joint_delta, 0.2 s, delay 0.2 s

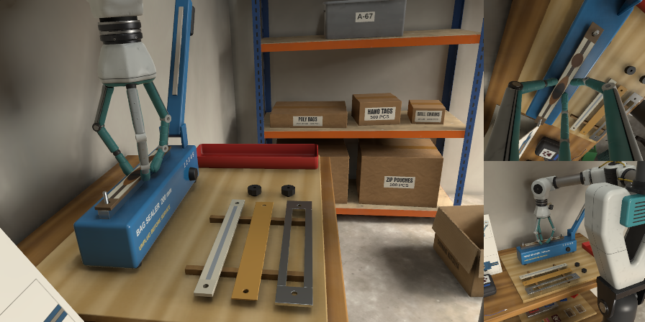R joints 90 15 -104 61 -83 77 45, 626 -2 111, 0 0 -100, -100 -1 0, 29, tips 0 -23 199, 17 11 199, -17 11 199. Torso joints 446. Base. Camera 351 551 349, 18 -91 -36, -98 -17 -6

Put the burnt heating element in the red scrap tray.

R509503504505504509501482t500508498i495495499m504495499 B500500500
